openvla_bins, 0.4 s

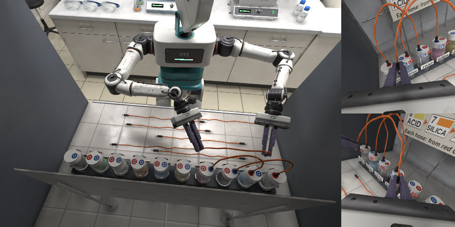R 123 149 760, 39 92 -8, -86 33 -40, 11. L 408 168 750, -23 96 -14, -92 -17 34, 11. Base. Camera 907, 1 -55 -83

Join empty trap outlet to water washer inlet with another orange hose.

191 148 99 105 164 129 1 109 142 103 104 88 122 1 128 128 128
